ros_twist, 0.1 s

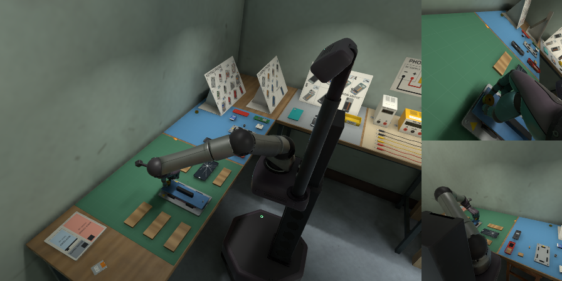R 514 290 50, 0 0 -100, 8 -100 0, 11, tips 17 29 124, 15 65 126, 6 45 63, -10 43 56, -22 41 51. Base. Camera 15 1042 1012, 29 -73 -62, -91 -40 5

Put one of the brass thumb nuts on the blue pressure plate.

twist: {linear: {x: 0.000, y: 0.000, z: 0.003}, angular: {x: 0.00, y: 0.00, z: 0.00}}
gripper: {position: 0.016}
thumb: {thumb_x: 0.000, thumb_y: -0.025, thumb_z: 0.003}
index: {index_x: -0.003, index_y: 0.026, index_z: 0.003}
middle: {middle_x: 0.000, middle_y: 0.000, middle_z: 0.000}
ring: {ring_x: 0.000, ring_y: 0.000, ring_z: 0.000}
little: {little_x: 0.000, little_y: 0.000, little_z: 0.000}
cmd_vel: {linear: {x: 0.000, y: 0.000}, angular: {z: 0.00}}
